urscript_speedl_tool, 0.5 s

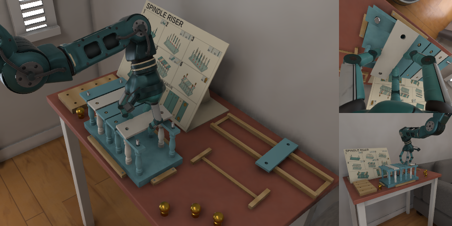R -66 610 760, -13 98 17, -60 -22 77, 51, tips 0 -45 153, 24 14 153, -24 14 153. Base. Camera 763, 1 62 78, 100 -1 0

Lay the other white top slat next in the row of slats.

speedl(in_tool([0.002, -0.004, 0.012, 0.00, 0.00, 0.00]), a=5)
rq_move(193)
set_thumb([0.000, 0.000, 0.000])
set_index([0.000, 0.000, 0.000])
set_middle([0.000, 0.000, 0.000])
set_base([0.000, 0.000, 0.000])
